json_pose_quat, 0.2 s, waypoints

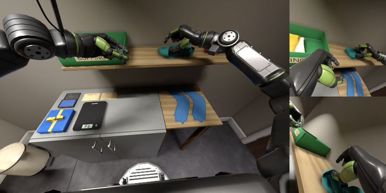R 593 -164 1196, 43 63 -65, 37 53 76, 15, tips 15 26 124, 15 69 126, 6 43 74, -10 40 66, -22 39 60. L 451 36 1224, 1 -86 -51, -100 -1 -1, 20, tips 15 -23 124, 15 -72 126, 6 -44 74, -10 -40 66, -21 -39 60. Base. Camera 101 -7 1380, 66 -5 -75, -8 -100 0
{"right": {"position": [0.593, -0.164, 1.196], "rotation": [0.122, 0.269, 0.866, 0.403], "gripper": 0.015, "thumb": [0.015, 0.026, 0.124], "index": [0.015, 0.069, 0.126], "middle": [0.006, 0.043, 0.074], "ring": [-0.010, 0.040, 0.066], "little": [-0.022, 0.039, 0.060]}, "left": {"position": [0.451, 0.036, 1.224], "rotation": [0.348, 0.615, -0.612, 0.355], "gripper": 0.020, "thumb": [0.015, -0.023, 0.124], "index": [0.015, -0.072, 0.126], "middle": [0.006, -0.044, 0.074], "ring": [-0.010, -0.040, 0.066], "little": [-0.021, -0.039, 0.060]}, "base": [0.000, 0.000, 0.000]}

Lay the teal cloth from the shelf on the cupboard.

{"right": {"position": [0.597, -0.157, 1.197], "rotation": [0.112, 0.239, 0.874, 0.408], "index": [0.015, 0.068, 0.125], "little": [-0.021, 0.040, 0.058]}, "left": {"rotation": [0.347, 0.617, -0.611, 0.354], "gripper": 0.021, "thumb": [0.015, -0.022, 0.124], "index": [0.015, -0.072, 0.125], "ring": [-0.010, -0.041, 0.066]}}
